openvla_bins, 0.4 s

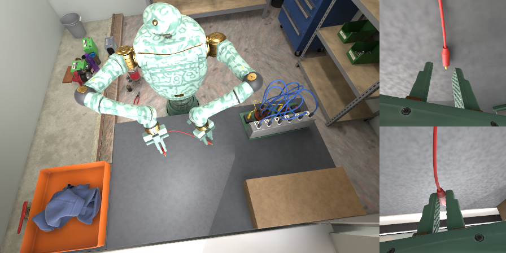R -134 116 940, 28 80 52, 91 -40 12, 11. L 105 77 1058, 31 63 71, 72 -64 26, 30. Base. Camera 1028, -7 -45 -89

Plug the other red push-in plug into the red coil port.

128 128 128 128 128 128 1 129 130 134 128 128 128 77 128 128 128
